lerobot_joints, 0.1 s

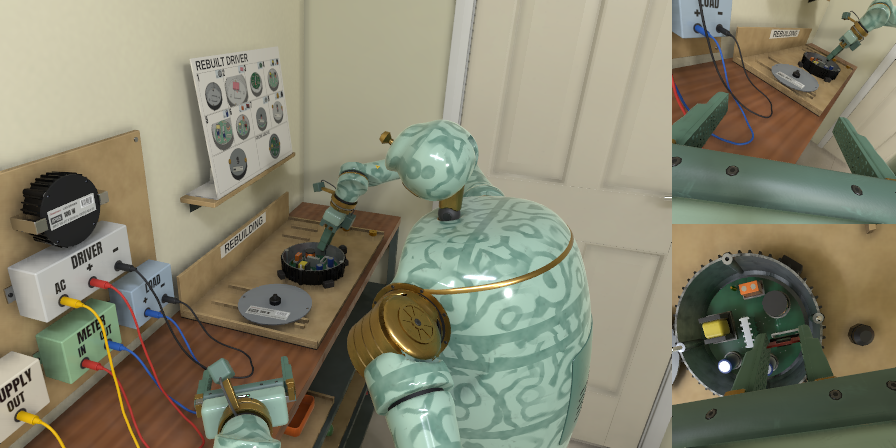R joints 128 61 -114 117 -120 79 25, 544 -278 82, 35 6 -93, 17 -99 0, 31. L joints -40 34 61 144 -69 66 -71, 329 301 147, 63 -75 -19, -75 -66 10, 110. Torso joints 201. Base. Camera -96 767 677, 46 -79 -40, -86 -51 3
{"right_j1.pos": 127.9, "right_j2.pos": 61.0, "right_j3.pos": -114.5, "right_j4.pos": 117.2, "right_j5.pos": -120.0, "right_j6.pos": 78.9, "right_j7.pos": 25.4, "right_grip.pos": 28, "left_j1.pos": -39.8, "left_j2.pos": 33.8, "left_j3.pos": 61.0, "left_j4.pos": 143.9, "left_j5.pos": -68.9, "left_j6.pos": 66.1, "left_j7.pos": -70.8, "left_grip.pos": 100, "t1.pos": 201.3, "forward.pos": 0.0, "left.pos": 0.0, "turn_left.pos": 0.0}

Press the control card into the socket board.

{"right_j1.pos": 126.3, "right_j2.pos": 60.6, "right_j3.pos": -114.7, "right_j4.pos": 116.7, "right_j5.pos": -120.5, "right_j6.pos": 78.2, "right_j7.pos": 26.1, "right_grip.pos": 17, "left_j1.pos": -39.8, "left_j2.pos": 33.8, "left_j3.pos": 60.9, "left_j4.pos": 143.8, "left_j5.pos": -68.9, "left_j6.pos": 66.0, "left_j7.pos": -70.8, "left_grip.pos": 100, "t1.pos": 201.3, "forward.pos": 0.0, "left.pos": 0.1, "turn_left.pos": 0.0}
